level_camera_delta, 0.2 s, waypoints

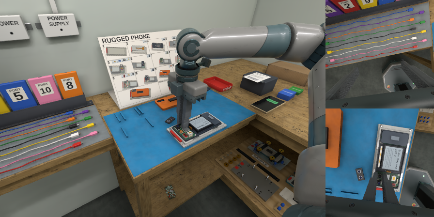R 70 351 431, 0 100 0, 53 0 -85, 15. L -455 157 236, 0 100 0, 88 0 47, 128. Base. Head -28 34. Camera 384, 0 56 83, 100 0 0

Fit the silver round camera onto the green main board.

R500501500500500500506 L500500500500500500500
